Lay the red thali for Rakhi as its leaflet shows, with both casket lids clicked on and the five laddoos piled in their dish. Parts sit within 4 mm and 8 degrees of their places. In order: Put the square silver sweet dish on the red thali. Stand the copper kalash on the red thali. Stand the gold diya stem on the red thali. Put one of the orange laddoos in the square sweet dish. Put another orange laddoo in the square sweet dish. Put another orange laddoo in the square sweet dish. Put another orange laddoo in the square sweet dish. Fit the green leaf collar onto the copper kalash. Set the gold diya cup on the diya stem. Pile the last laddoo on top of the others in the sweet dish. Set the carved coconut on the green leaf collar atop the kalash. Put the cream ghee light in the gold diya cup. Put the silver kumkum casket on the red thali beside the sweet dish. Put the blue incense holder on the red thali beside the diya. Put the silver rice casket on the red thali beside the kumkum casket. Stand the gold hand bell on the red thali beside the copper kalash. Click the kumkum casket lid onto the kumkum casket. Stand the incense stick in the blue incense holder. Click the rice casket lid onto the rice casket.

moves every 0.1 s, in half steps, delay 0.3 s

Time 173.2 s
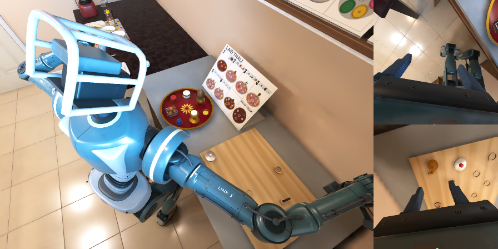C555 R627681278499600500411499455060e553627262 L396654422501600500585500448110e326627408

hold
hold
hold
R500520500500500500478
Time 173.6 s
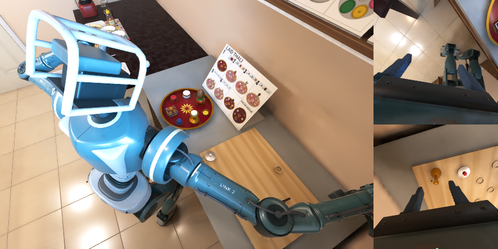C555 R629683276500600499411500455060e554627264 L396654422501600500585500448110e326627408

R498538498
R498548498
R500544498
R500534500
R500524500
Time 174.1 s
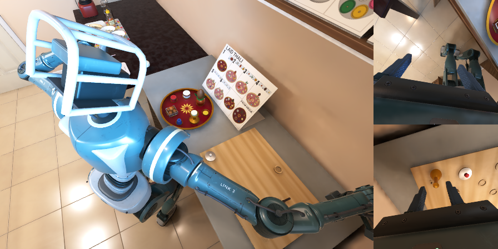C555 R629689276500600499411500455039e554628264 L396654422501600500585500448110e327626408

R500512500
hold
R500500500
hold
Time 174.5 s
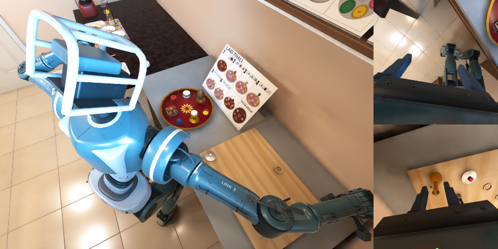C555 R629694276500600499411500455038e555628264 L396654422501600500585500448110e327626408

R500500500500500500470
hold
hold
hold
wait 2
